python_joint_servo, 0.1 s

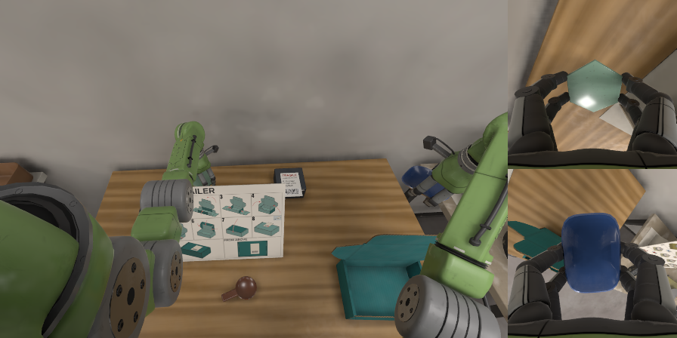R joints 12 -11 90 48 61 -147 80, 542 -293 1171, 25 -3 -97, 81 -54 23, 60, tips 19 -40 146, 18 36 147, -18 28 146, -18 -26 146. L joints 22 21 38 21 28 -95 62, 567 394 871, 2 1 -100, -56 -83 -2, 76, tips 19 49 146, 18 -43 146, -18 -43 146, -18 49 146. Torso joints 837. Base. Camera 103 23 1675, 57 19 -80, 31 -95 0
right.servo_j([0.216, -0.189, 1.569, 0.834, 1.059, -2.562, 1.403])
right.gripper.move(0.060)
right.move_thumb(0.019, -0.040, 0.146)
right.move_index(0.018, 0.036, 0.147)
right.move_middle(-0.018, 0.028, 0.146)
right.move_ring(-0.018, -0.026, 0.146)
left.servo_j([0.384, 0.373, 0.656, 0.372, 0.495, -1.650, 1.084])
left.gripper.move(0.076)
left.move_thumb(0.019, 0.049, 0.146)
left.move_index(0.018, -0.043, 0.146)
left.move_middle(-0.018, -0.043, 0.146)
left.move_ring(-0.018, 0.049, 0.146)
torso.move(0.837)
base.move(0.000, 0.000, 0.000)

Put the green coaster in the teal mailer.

right.servo_j([0.217, -0.193, 1.571, 0.837, 1.061, -2.563, 1.403])
right.gripper.move(0.044)
right.move_thumb(0.019, -0.032, 0.146)
right.move_index(0.018, 0.023, 0.145)
right.move_middle(-0.018, 0.023, 0.145)
right.move_ring(-0.018, -0.021, 0.145)
left.servo_j([0.384, 0.374, 0.658, 0.370, 0.497, -1.656, 1.087])
left.gripper.move(0.061)
left.move_thumb(0.019, 0.026, 0.144)
left.move_index(0.018, -0.009, 0.139)
left.move_middle(-0.018, -0.009, 0.139)
left.move_ring(-0.018, 0.011, 0.139)
